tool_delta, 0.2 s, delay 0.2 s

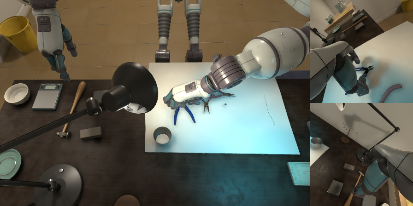R -296 487 430, 0 100 0, -3 0 -100, 56, tips 22 6 153, 22 110 155, 9 54 93. L 77 719 399, -3 100 0, 99 3 10, 29, tips 24 -24 134, 25 -92 135, 8 -55 93. Camera 741, -4 87 50, 100 5 0

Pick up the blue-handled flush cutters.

R500500500500500500501t500500500i500501500m500499500 L500500508500500500501t500500500i500500500m500500500
